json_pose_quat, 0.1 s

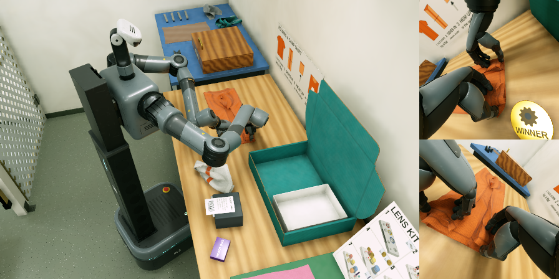R 494 -289 25, -1 0 -100, 48 88 0, 37, tips 17 20 124, 26 74 125, 6 74 125, -15 74 121. L 387 -238 22, -1 1 -100, -100 -6 1, 37, tips 17 -20 123, 26 -73 125, 6 -74 125, -15 -74 121. Base. Camera -357 -1244 1214, 39 61 -69, 81 -59 -6
{"right": {"position": [0.494, -0.289, 0.025], "rotation": [0.004, -0.250, -0.968, 0.001], "gripper": 0.037, "thumb": [0.017, 0.020, 0.124], "index": [0.026, 0.074, 0.125], "middle": [0.006, 0.074, 0.125], "ring": [-0.015, 0.074, 0.121]}, "left": {"position": [0.387, -0.238, 0.022], "rotation": [0.001, 0.729, -0.685, -0.006], "gripper": 0.037, "thumb": [0.017, -0.020, 0.123], "index": [0.026, -0.073, 0.125], "middle": [0.006, -0.074, 0.125], "ring": [-0.015, -0.074, 0.121]}, "base": [0.000, 0.000, 0.000]}

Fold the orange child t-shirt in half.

{"right": {"position": [0.494, -0.290, 0.022], "thumb": [0.016, 0.020, 0.124]}, "left": {"position": [0.387, -0.239, 0.018], "index": [0.026, -0.074, 0.125]}}
